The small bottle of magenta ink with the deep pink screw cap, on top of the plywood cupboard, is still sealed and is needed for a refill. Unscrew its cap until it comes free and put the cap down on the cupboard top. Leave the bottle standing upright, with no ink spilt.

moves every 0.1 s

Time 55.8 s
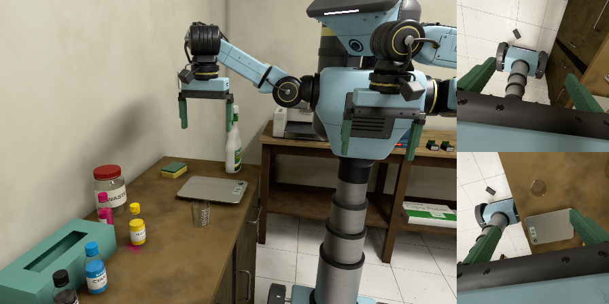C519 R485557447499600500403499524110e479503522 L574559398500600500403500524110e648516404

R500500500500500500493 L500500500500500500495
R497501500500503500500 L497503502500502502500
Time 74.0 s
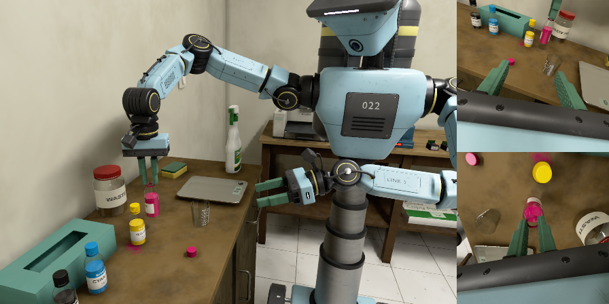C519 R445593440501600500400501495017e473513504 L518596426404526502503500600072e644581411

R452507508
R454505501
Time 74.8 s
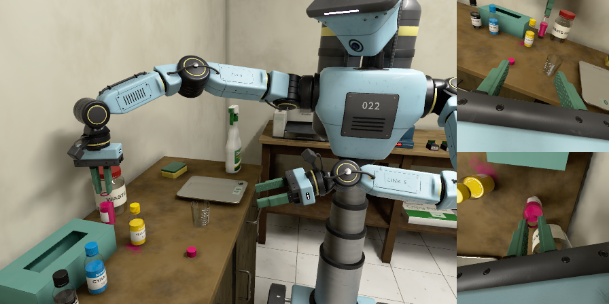C519 R416600438501600500400501494017e472528485 L518596426404526502503500600072e644581411

R495513498
R498510499
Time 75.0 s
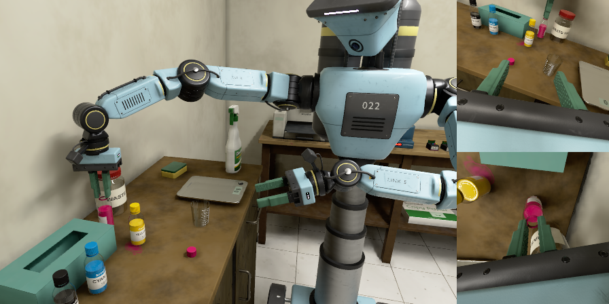C519 R415603438500600500400500494017e472531483 L518596426404526502503500600072e644581411

R499506499
R500502500
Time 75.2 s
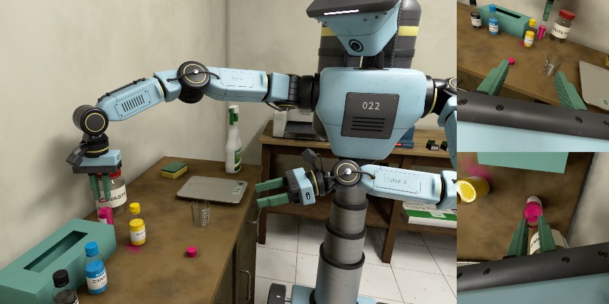C519 R415604438500600500400500494017e472532482 L518596426404526502503500600072e644581411

hold
hold
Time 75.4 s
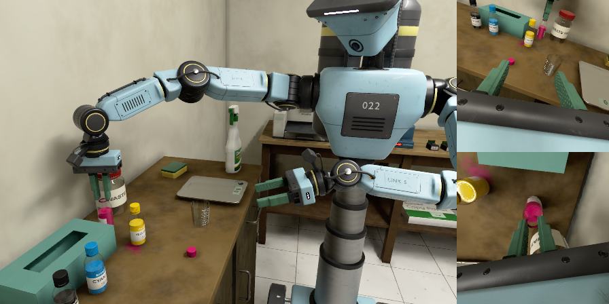C519 R415604438500600500400500494017e472532482 L518596426403526502503500600072e644581411

R500501500500500500527
hold
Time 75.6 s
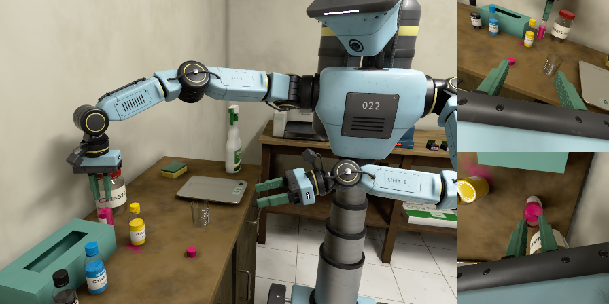C519 R415604438500600500400500494027e472532482 L518596426403526502503500600072e644581411

hold
hold
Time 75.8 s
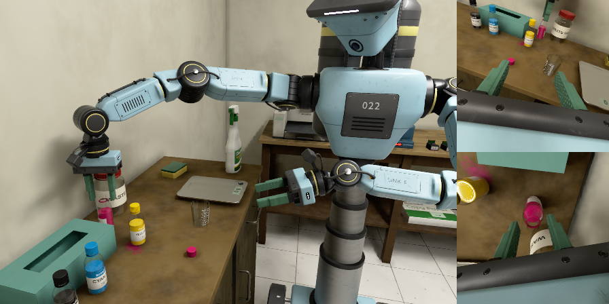C519 R415604438500600500400500494044e472532482 L518596426404526502503500600072e644581411

R500498500
R500494500
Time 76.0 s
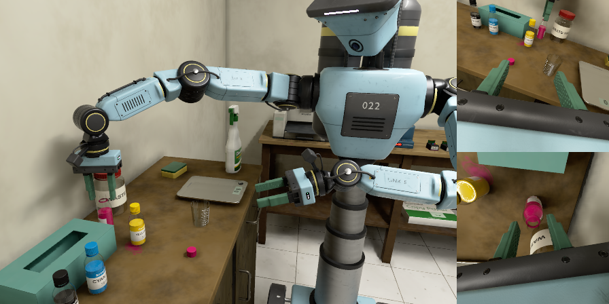C519 R415604438500600500400500494044e472532482 L518596426403526502503500600072e644581411

R500488500500500500505
R500478500
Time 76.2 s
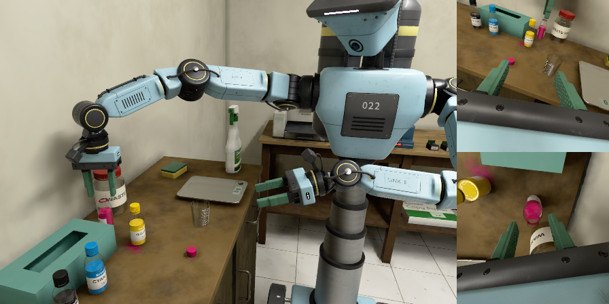C519 R415600438500600500400500494049e472530483 L518596426403526503503500600072e644581411

R500470500500500500506
R500465500
